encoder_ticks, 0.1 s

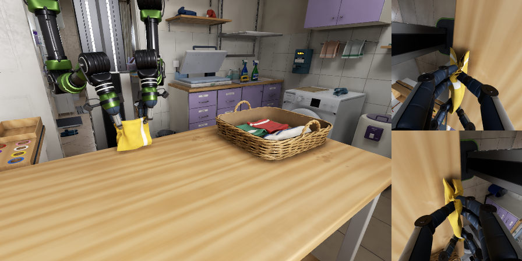R joints -18 -3 114 4 -91 -155, 401 -60 998, -37 22 -90, -93 -1 38, 0, tips 0 -8 146, 12 6 147, -12 7 148. L joints -25 0 112 -4 -94 -152, 401 43 1003, -37 -11 -92, 93 1 -37, 0, tips 0 7 146, 12 -7 148, -12 -7 148. Torso joints 773. Base. Camera 1187 -195 1263, -79 49 -36, 53 85 0
1842,2019,3342,2095,1017,285,0,0,-8,146,12,6,147,-12,7,148,1766,2052,3324,2005,978,315,0,0,7,146,12,-7,148,-12,-7,148,773,0,0,2048

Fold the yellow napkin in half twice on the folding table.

1849,2047,3307,2097,1011,279,0,0,10,137,12,-7,141,-12,-10,140,1780,2079,3287,2016,973,305,0,0,-10,137,12,9,141,-12,8,141,773,0,0,2048
